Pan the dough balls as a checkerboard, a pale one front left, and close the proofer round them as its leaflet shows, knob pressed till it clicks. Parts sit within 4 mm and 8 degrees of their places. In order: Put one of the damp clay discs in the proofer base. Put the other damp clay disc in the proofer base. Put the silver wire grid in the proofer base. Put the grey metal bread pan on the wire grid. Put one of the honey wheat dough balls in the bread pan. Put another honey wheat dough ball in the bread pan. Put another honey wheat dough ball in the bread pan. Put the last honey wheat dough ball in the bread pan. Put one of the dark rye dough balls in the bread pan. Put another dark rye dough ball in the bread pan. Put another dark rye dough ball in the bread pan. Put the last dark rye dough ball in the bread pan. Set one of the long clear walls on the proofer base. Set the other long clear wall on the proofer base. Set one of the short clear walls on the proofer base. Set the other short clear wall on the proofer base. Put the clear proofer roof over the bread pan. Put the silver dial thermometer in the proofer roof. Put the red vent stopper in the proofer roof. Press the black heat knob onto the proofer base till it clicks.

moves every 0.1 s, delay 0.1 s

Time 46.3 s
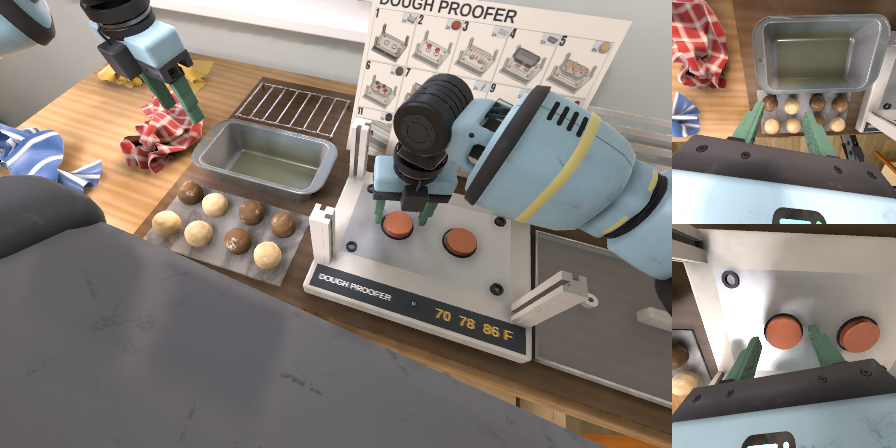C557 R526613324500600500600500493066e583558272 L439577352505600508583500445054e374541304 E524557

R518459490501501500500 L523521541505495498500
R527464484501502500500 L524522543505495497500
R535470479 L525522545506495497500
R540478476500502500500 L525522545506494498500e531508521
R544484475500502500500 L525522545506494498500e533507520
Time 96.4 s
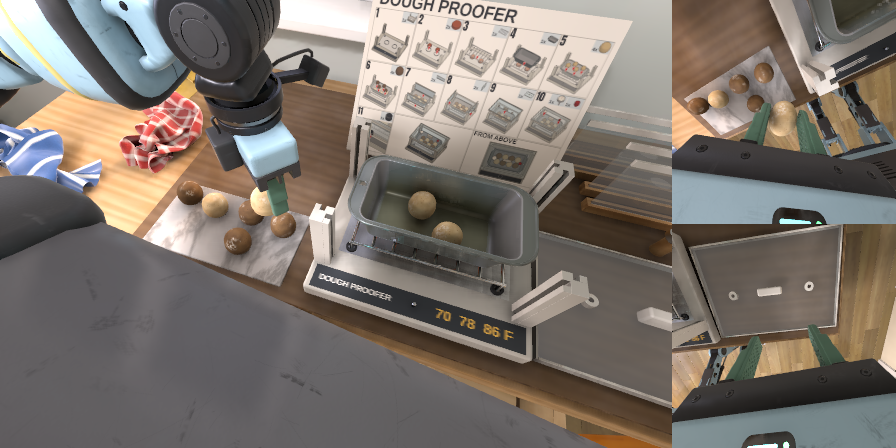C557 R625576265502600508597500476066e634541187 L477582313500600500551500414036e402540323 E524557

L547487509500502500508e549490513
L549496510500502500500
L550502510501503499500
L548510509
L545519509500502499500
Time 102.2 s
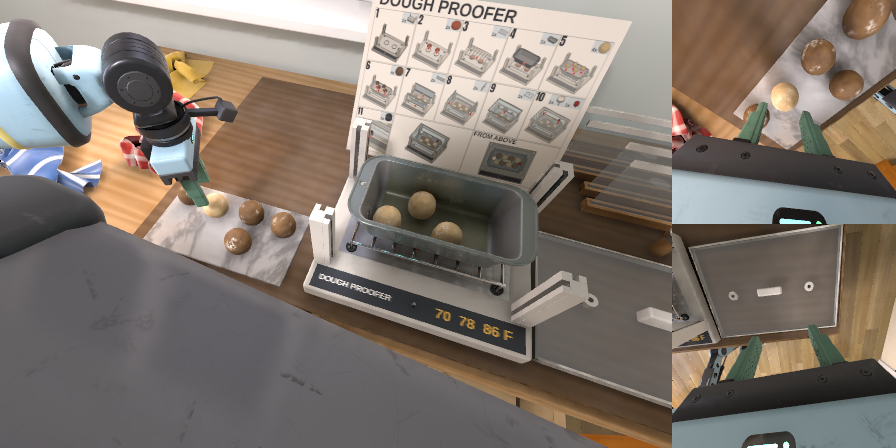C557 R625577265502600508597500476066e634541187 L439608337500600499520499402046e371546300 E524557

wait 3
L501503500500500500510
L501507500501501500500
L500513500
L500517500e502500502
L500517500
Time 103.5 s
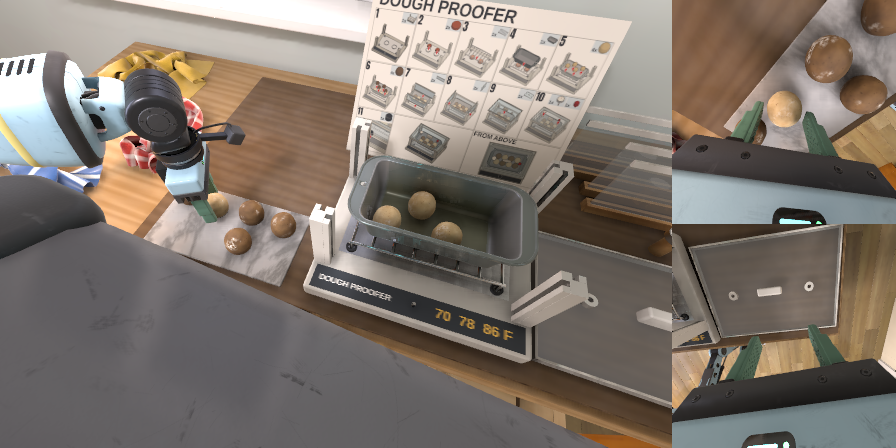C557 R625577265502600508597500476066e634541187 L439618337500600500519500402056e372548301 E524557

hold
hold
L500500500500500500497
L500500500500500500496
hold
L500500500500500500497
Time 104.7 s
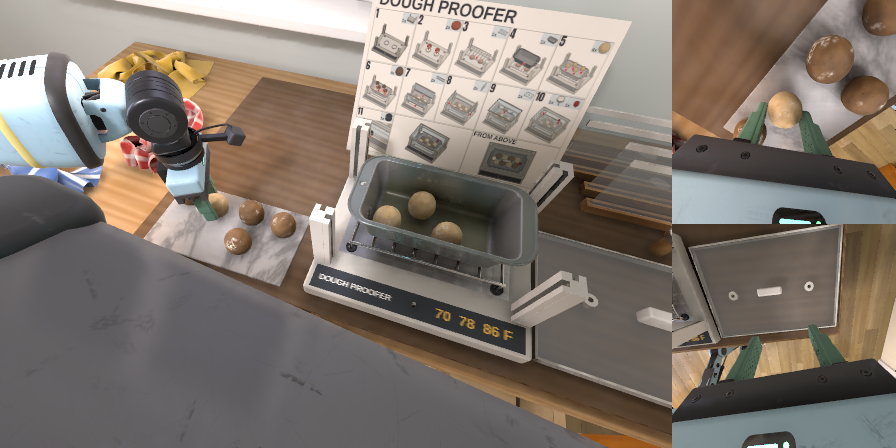C557 R625577265502600508597500476066e634541187 L439619337500600500519500402045e372548301 E524557

L500498500500500500497
L500490500
L501480500
L505467500500500500497
L511457499500499500500
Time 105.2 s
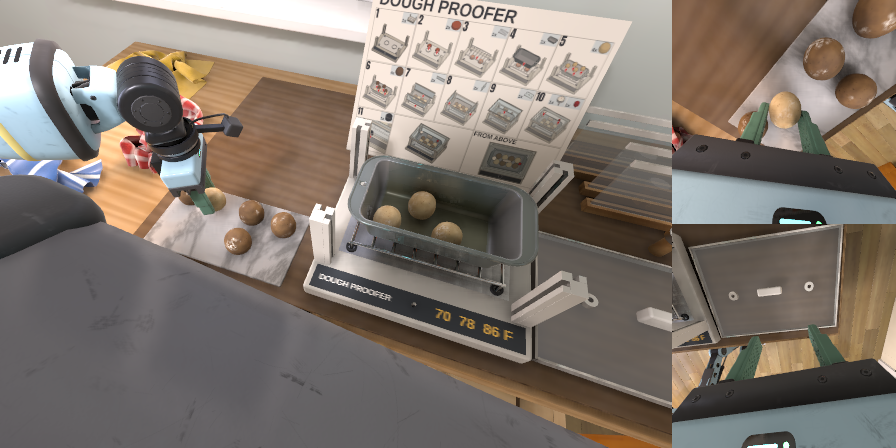C557 R625577265502600508597500476066e634541187 L439614337500600500519500402041e372547301 E524557

L521455497
L530460496500498500500
L538467495500497500497e528493527
L544474494499497500496e534493530
L548481493499497500508e538495530
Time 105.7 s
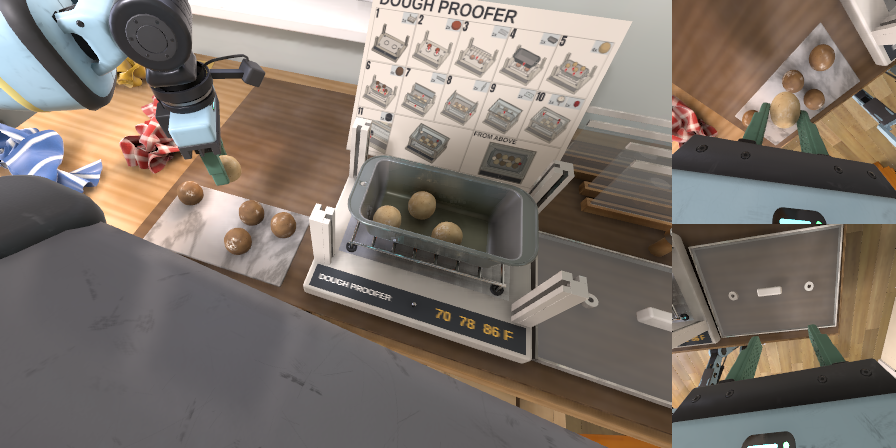C557 R625577265502600508597500476066e634541187 L455591335500600501523501403038e380543309 E524557

L550487492500497500500e543496529
L551492493500497500508e544497526
L552495492500497500500
L552496492500497500500
L551497493500496500500
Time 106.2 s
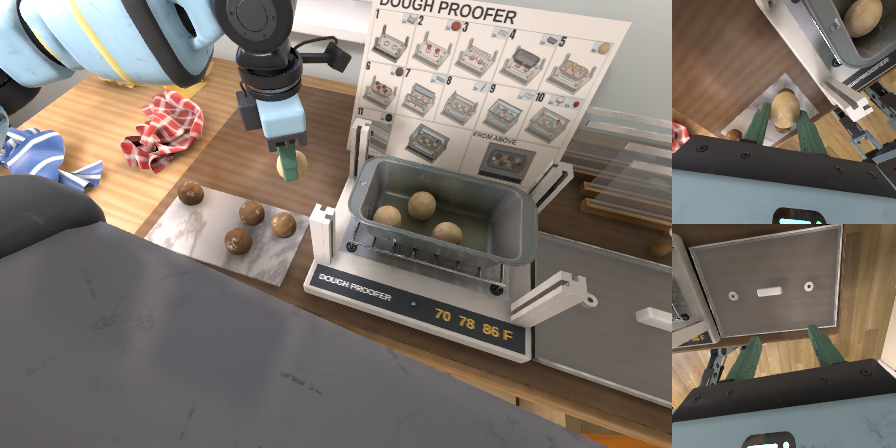C557 R625577265502600508597500476066e634542187 L483585331499600500529500404037e404542325 E524557

L551496493500496499500
L552495492500497499500e550494509
L552495492500497499500e550493505
L552496492500497500500e551495501
L551496493500497500500e551495498
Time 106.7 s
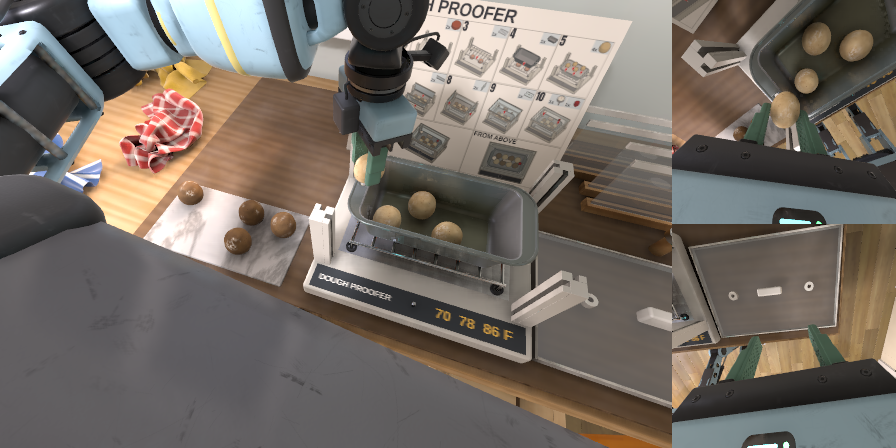C557 R625577265502600508597500476066e634542187 L512583326499600499535500406037e433540331 E524557

L551497493500496499500e549496495
L552496492501496499500
L551496493501497499500
L551502493500497500500
L548509493500497500500
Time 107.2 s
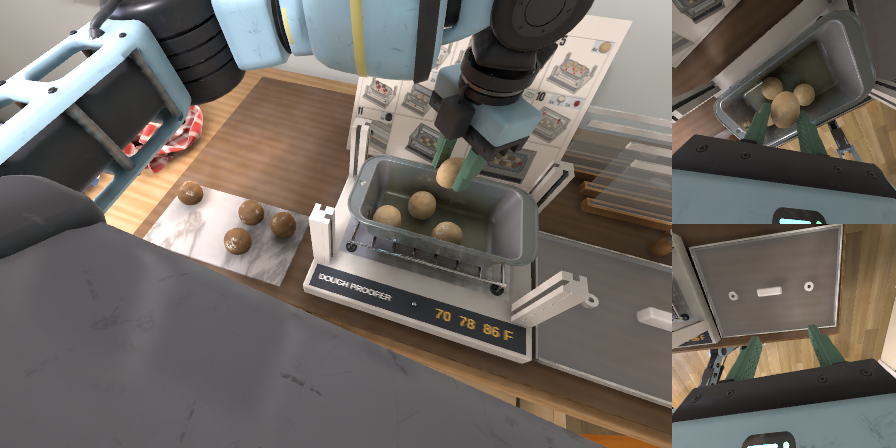C557 R625576265502600508597500476066e634541187 L540581322499600499541500409037e461537326 E524557

L540520494
L528528497501498499500
L514526499e513510493
L505519500
L500510500
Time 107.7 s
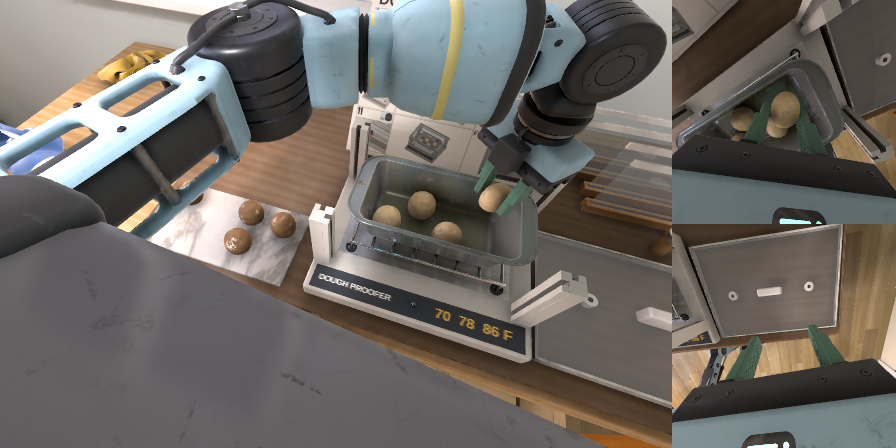C557 R625577265502600508597500476066e634542187 L557592319499600500545500410037e479542318 E524557

hold
L500500501
hold
hold
hold
L500504499
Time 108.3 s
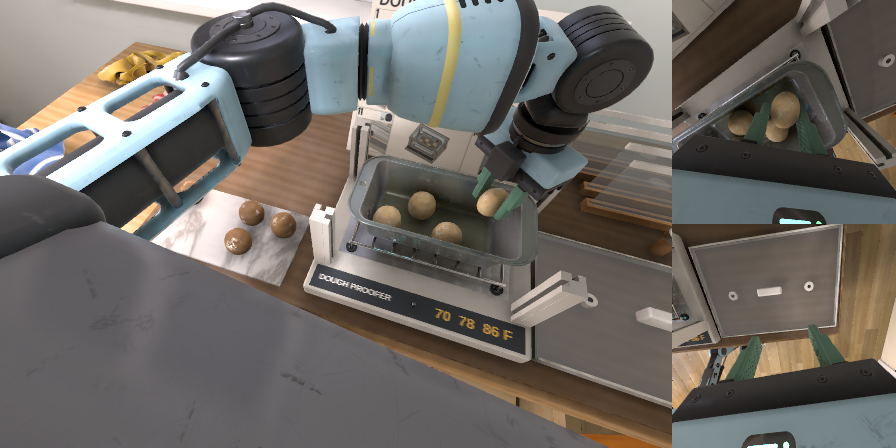C557 R625577265502600508597500476066e634542187 L557594319500600500544500410037e479543318 E524557

L500508499
L501514499
L501518499501501500500
L500520499
L500517500
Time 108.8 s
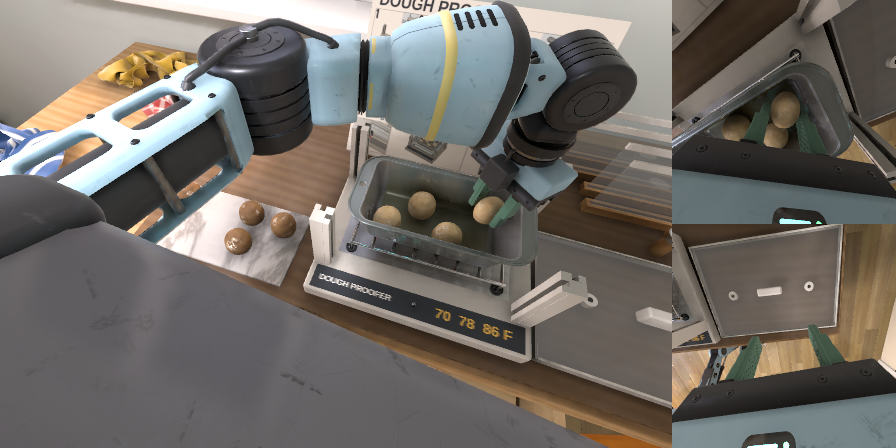C557 R625577265502600508597500476066e634542187 L557600319500600500544500410037e480546318 E524557

L500513500
L500508500
L500504500
hold
hold
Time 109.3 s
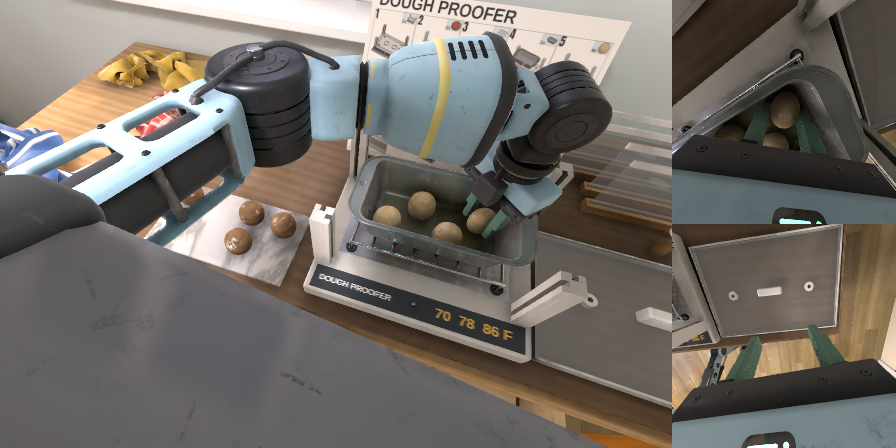C557 R625577265502600508597500476066e634541187 L557606319500600501544501410037e480550318 E524557

L500500500500500500510
L500500500500500500509
hold
hold
L500495500
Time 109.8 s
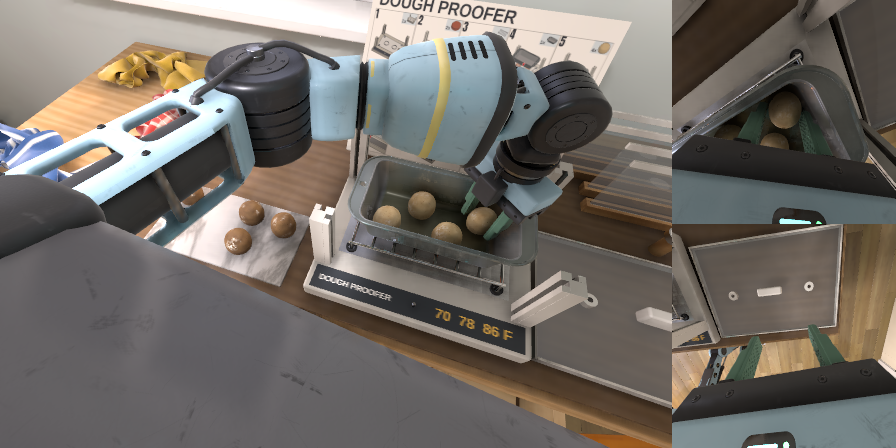C557 R625577265502600508597500476066e634542187 L557606319500600501544501410046e480550318 E524557

L500485500
L497472501e496483504
L492461502499500500500e492477506
L479460503498499499500e480480512
L464469505497499498500e463488519
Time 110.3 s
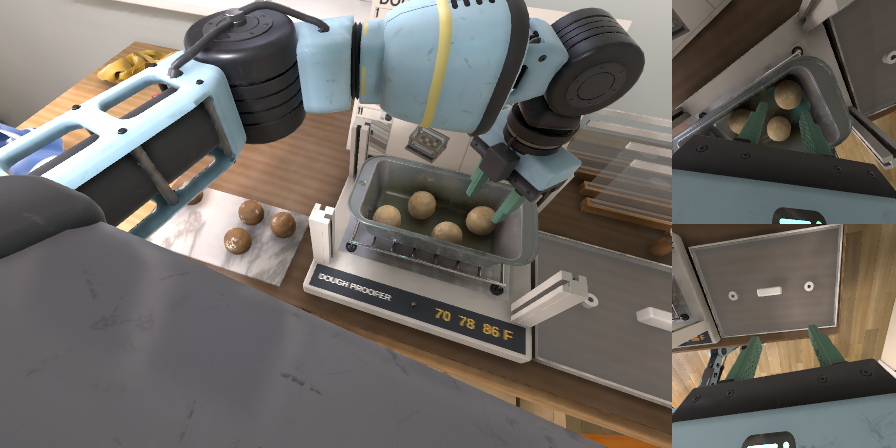C557 R625577265502600508597500476066e634542187 L554592319500600500544500410046e478543319 E524557

L453484508496498499500e452497521
L448493509496498499500
L447498508496499498500
L446501508496499498500
L446501508496498499500
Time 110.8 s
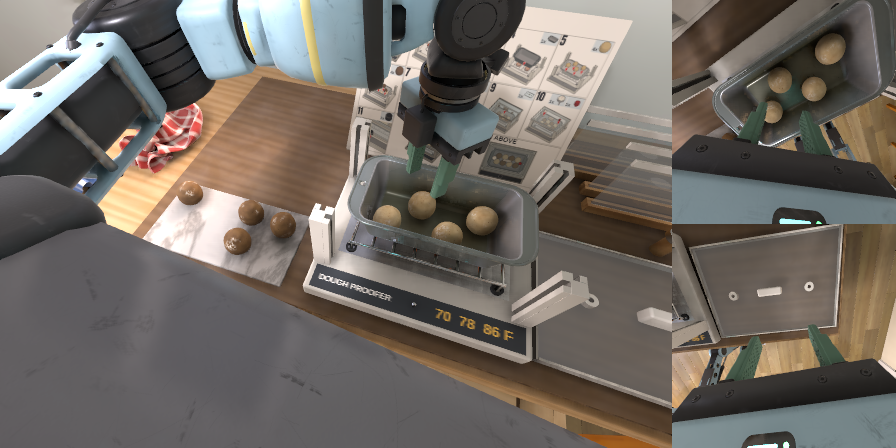C557 R625576265502600508597500476066e634541187 L530585323504600494546493411046e452541329 E524557

L446501508496498499500e444503502
L447500508496498499500e444502497
L447500508495498499500e445504493
L447503508496499498500e446504489
L448507507496499498500
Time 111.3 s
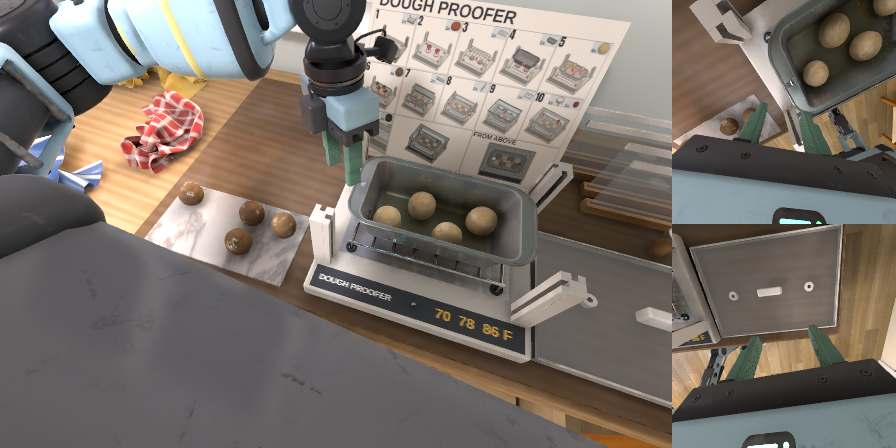C557 R625577265502600508597500476066e634541187 L498586329508599487549484414046e421544329 E524557

L450512506496498499500
L453522503496498499500
L464531500497499499500
L477538497
L490536495499500500500
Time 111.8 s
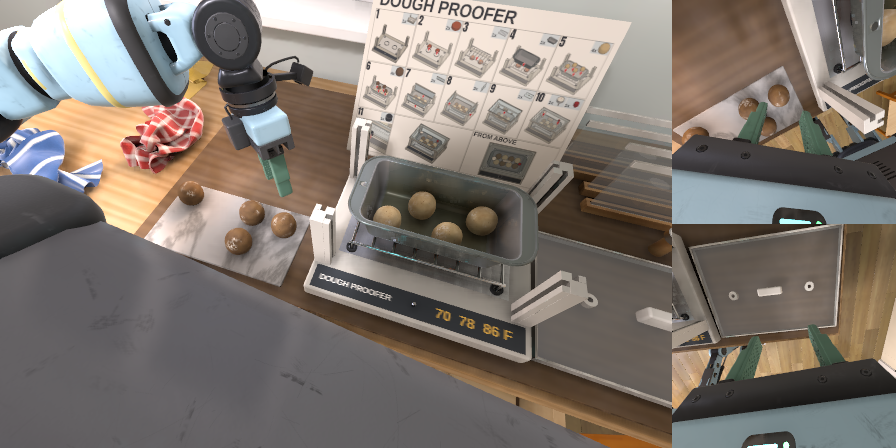C557 R626577265502600508597500476066e634542187 L474597330512597481550478417046e395549320 E524557

L498526495
L501515497
hold
hold
hold
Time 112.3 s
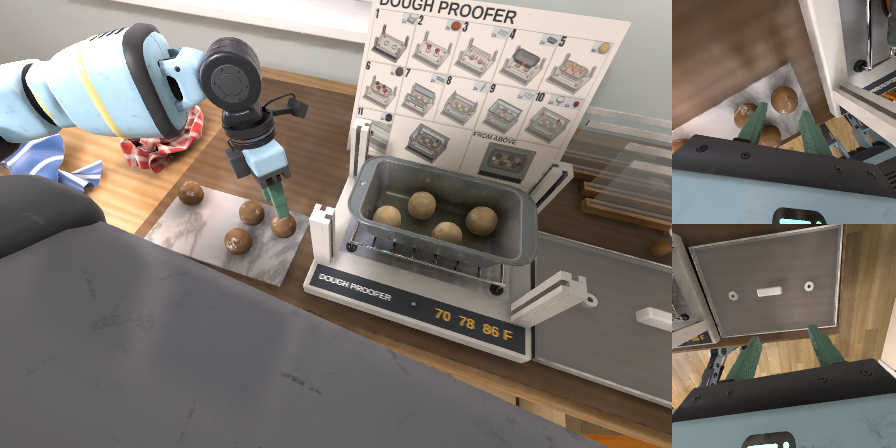C557 R625577265502600508597500476066e634542187 L473607329511597480550477417046e392554317 E524557

L500500500
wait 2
L500504499500500500510
L501508498
L502513497e499502500
L502517496e500504500
L503517496e501505500
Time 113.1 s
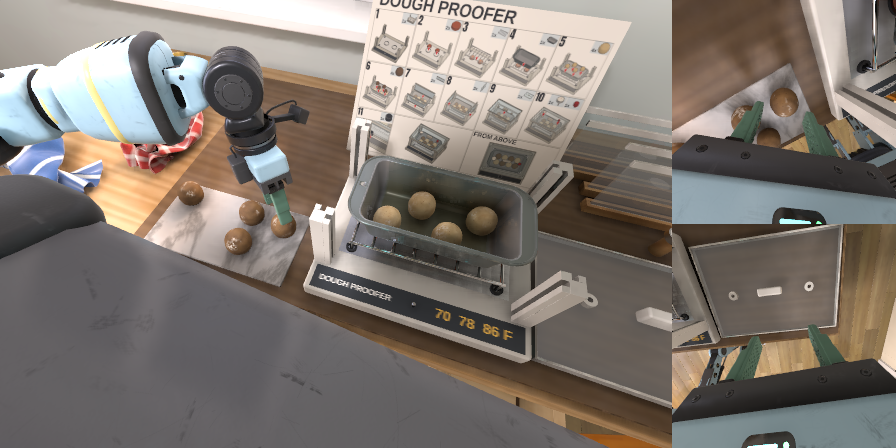C557 R625577265502600508597500476066e634542187 L473610328512597480551477417056e392554317 E524557

L502516497
L501512498501500499500
L501508498
L501504499500500500500
L500501500
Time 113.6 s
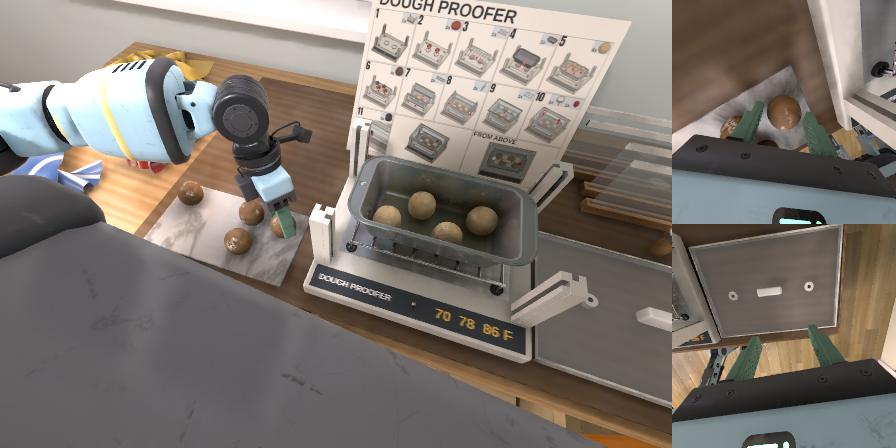C557 R625577265502600508597500476066e634541187 L474618326512597481550477417056e393557317 E524557

hold
hold
L500500500500500500497
L500500500500500500496
hold
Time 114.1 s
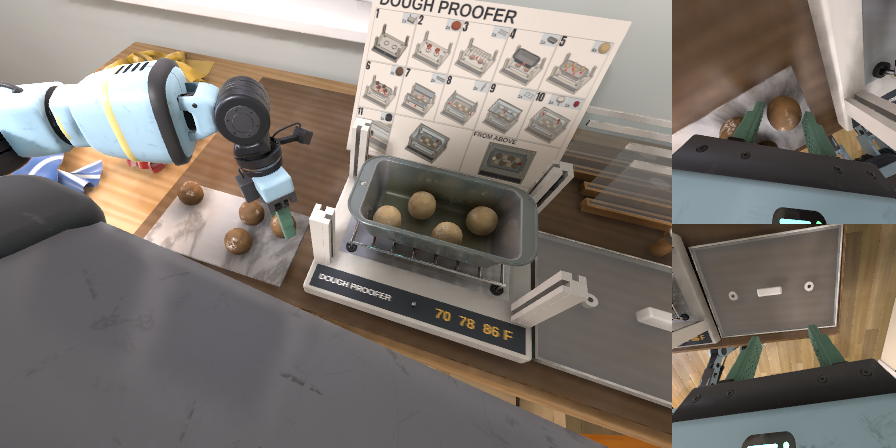C557 R625577265502600508597500476066e634541187 L474618326512597481550477417052e393557317 E524557

L500500500500500500497
hold
L500500500500500500497
hold
L500500500500500500497
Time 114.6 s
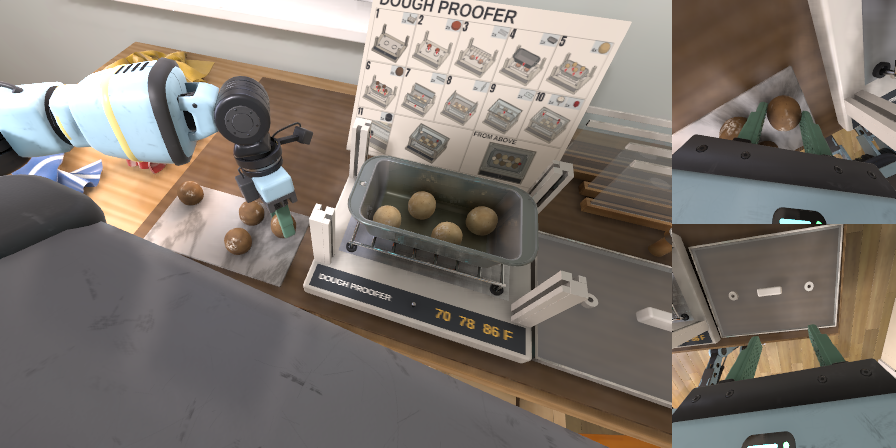C557 R625577265502600508597500476066e634541187 L474618326512597481550477417045e393557317 E524557

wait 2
L500499500500500500497
L500491500
L500480500
L500467501500500500497
L501457501
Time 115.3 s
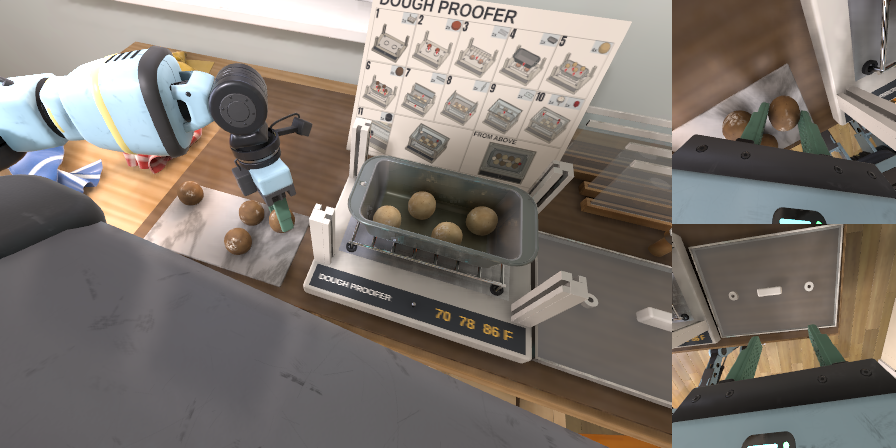C557 R625577265502600508597500476066e634541187 L474614326512597481550477417041e393556317 E524557

L504452499
L509452498e509481508
L519455496500501500497
L528459494500501500496
L537470492500501500508
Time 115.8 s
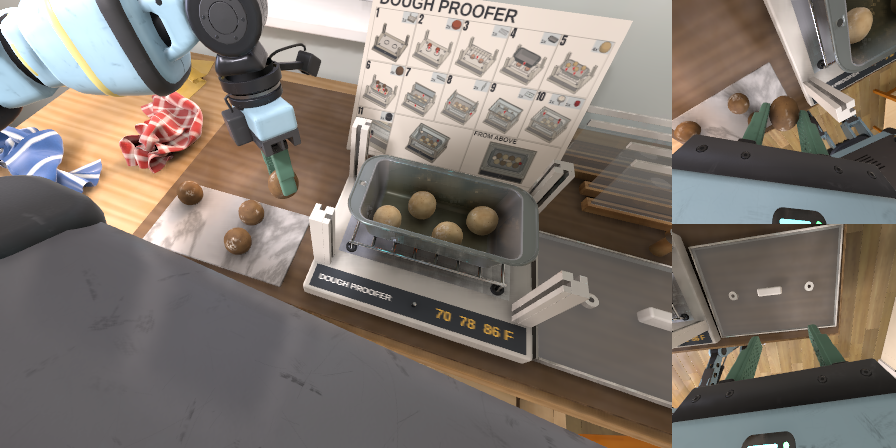C557 R625576265502600508597500476066e634541187 L480586325512597481550478416038e397546321 E524557

L544479491499501500500
L548488490499501500508
L549494490500502500500e549493512
L550499489e548494508
L549502489500501499500e547498505
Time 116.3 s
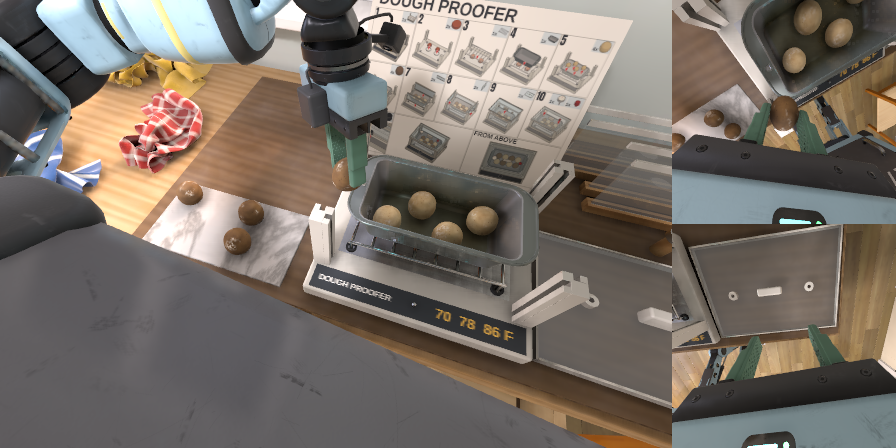C557 R625576265502600508597500476066e634541187 L502578320510597480548477415037e421542329 E524557

L549504490500501499500e547500502
L549505490500501500500e547500499
L549503489501502499500
L549505489
L549507489500501500500
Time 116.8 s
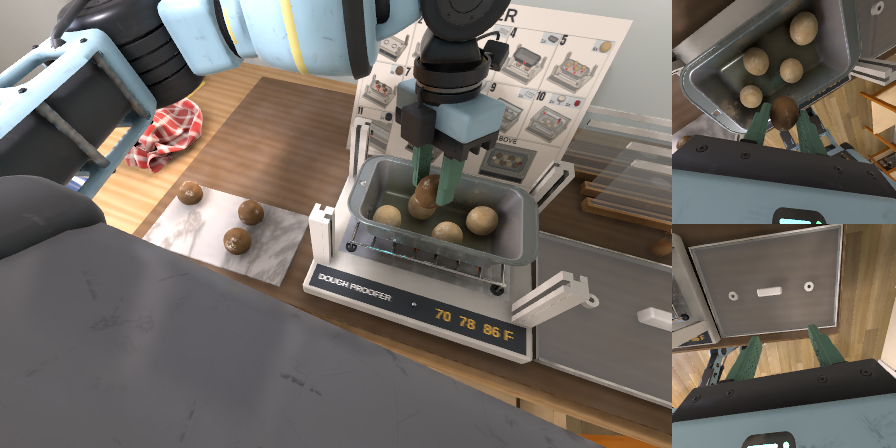C557 R625576265502600508597500476066e634541187 L533580313510597480545477414037e448541330 E524557

L547511490500501500500
L537519492500501499500
L527526494500501499500
L515524498e513508494
L506518499
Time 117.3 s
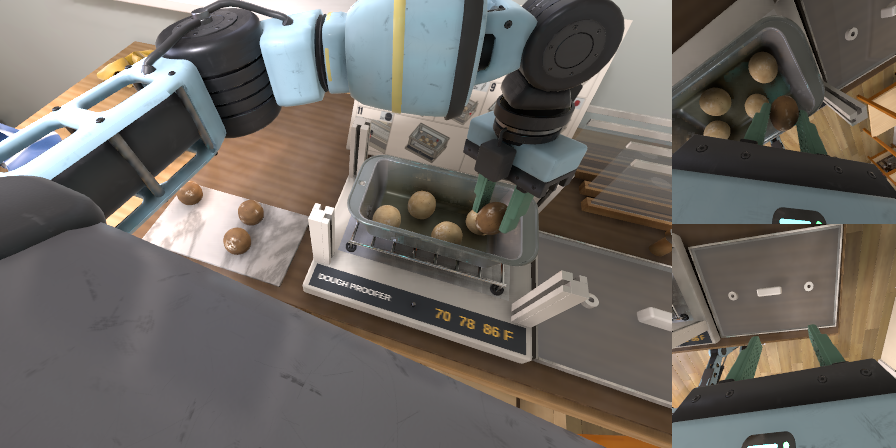C557 R625576265502600508597500476066e634541187 L552588309510597479544477413037e470544323 E524557

L501509500
hold
hold
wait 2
L500504499
L500508499501501500500
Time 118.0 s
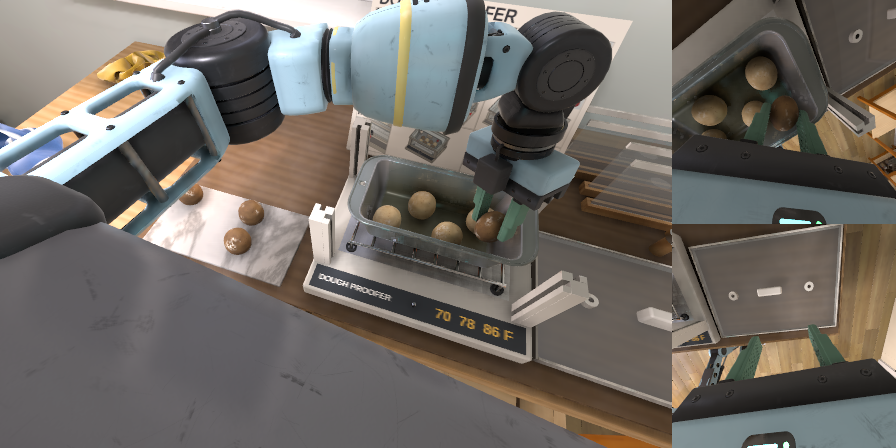C557 R625576265502600508597500476066e634541187 L554593308510597479543477413037e471546323 E524557

L500514498
L500518498
L500519499
L500518500
L500514500
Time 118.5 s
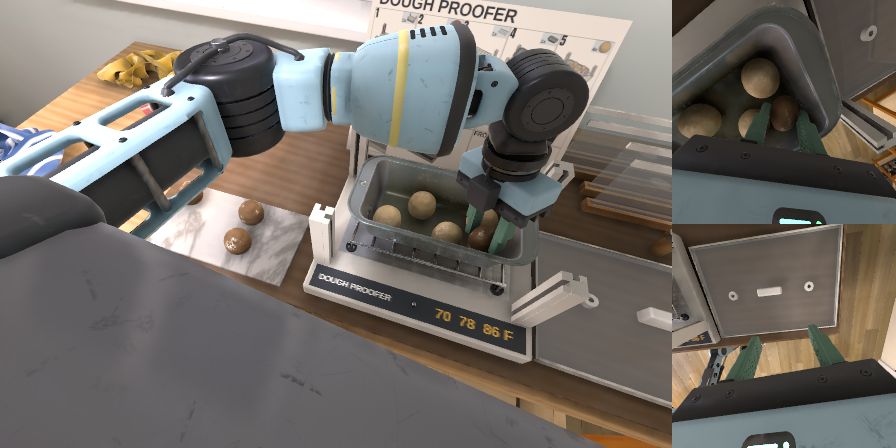C557 R625576265502600508597500476066e634541187 L554602308510597480543478412037e471550322 E524557

L500508500
L500504500
hold
hold
L500500500500500501510
